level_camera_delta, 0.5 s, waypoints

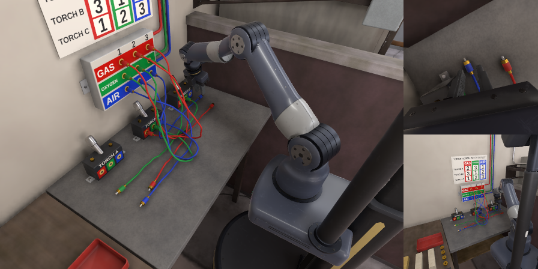R 11 695 1038, 21 95 21, 76 -2 -65, 27. Base. Camera 748, 2 69 73, 100 -3 0

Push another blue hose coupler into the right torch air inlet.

R501520508500485501500 B500500500
